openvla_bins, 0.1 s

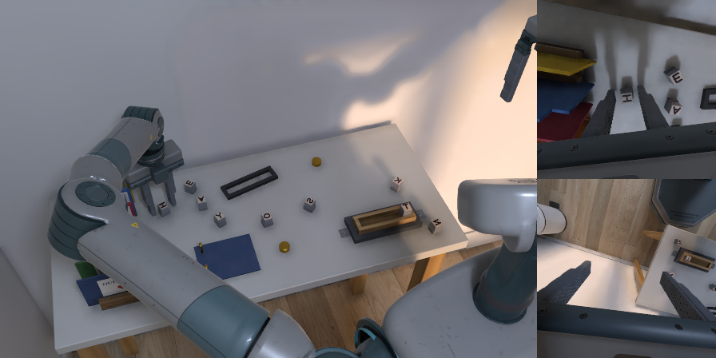R 544 -194 1178, 1 66 75, -90 33 -27, 128. L -250 60 1350, 1 66 75, 82 -43 37, 41. Base. Camera 1083, -1 -66 -76

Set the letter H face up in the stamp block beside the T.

128 128 128 128 128 128 255 128 128 128 128 128 128 1 128 128 128
